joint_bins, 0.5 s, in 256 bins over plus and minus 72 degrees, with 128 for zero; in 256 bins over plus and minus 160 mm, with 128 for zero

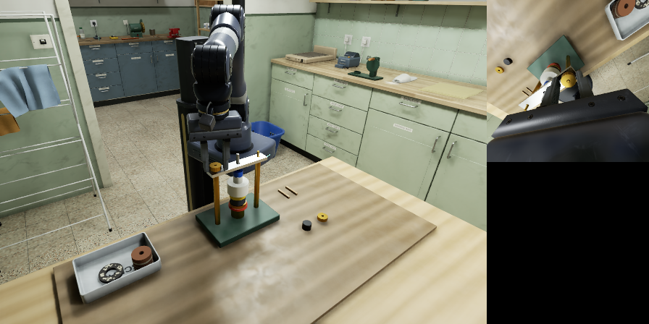R joints 50 38 56 0 87 164, 402 -408 1025, 0 0 -100, -55 -83 0, 34. Torso joints 436. Base. Camera 849 -804 1360, -59 65 -48, 73 68 1

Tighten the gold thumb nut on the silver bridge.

128 128 128 128 128 24 88 128 128 128 128
